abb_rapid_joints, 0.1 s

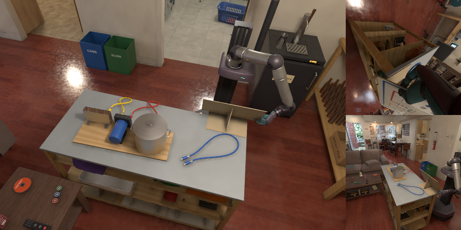R joints -44 69 16 78 117 -84 -129, 416 240 73, -18 -93 -32, 87 0 -50, 0, tips 14 38 123, 18 50 124, 7 50 124, -10 42 56, -22 41 51. Torso joints 749. Base. Camera 1651 -125 1325, -65 -14 -75, -26 97 4
MoveAbsJ [-43.9,68.7,16.3,78.5,117.4,-84.0,-129.5], vmax, fine, tool0;
g_MoveTo 0.0;
Set_thumb [14.1,37.8,123.4];
Set_index [17.7,49.7,124.0];
Set_middle [6.9,50.0,124.1];
Set_ring [-9.9,41.9,56.3];
Set_little [-21.7,41.4,51.1];
Set_torso [749.0];
Set_base [0.0,0.0,0.0];

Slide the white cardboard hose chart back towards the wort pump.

MoveAbsJ [-40.8,65.2,14.3,87.8,115.5,-78.7,-126.3], vmax, fine, tool0;
Set_thumb [17.4,64.9,111.3];
Set_index [19.5,37.4,118.3];
Set_middle [5.2,37.7,116.9];
Set_ring [-9.9,43.4,55.6];
Set_little [-21.1,40.6,51.5];
Set_base [0.1,-0.1,0.0];
